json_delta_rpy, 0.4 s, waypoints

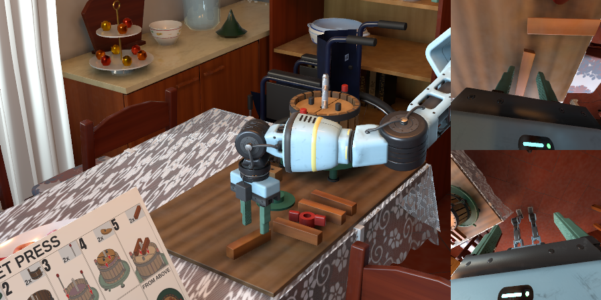R 420 -100 418, 0 0 -100, 0 -100 0, 110. L 233 775 68, -1 0 -100, -100 -10 1, 46. Base. Camera -861 1655 906, 73 -54 -42, -60 -80 -3

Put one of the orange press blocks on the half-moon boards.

{"right": {"position": {"x": -0.1, "y": -0.1, "z": 0.1}}, "left": {"position": {"x": 1.3, "y": -1.3, "z": -29.6}, "rotation": {"roll": 0.1, "pitch": -0.1, "yaw": 0.5}}}
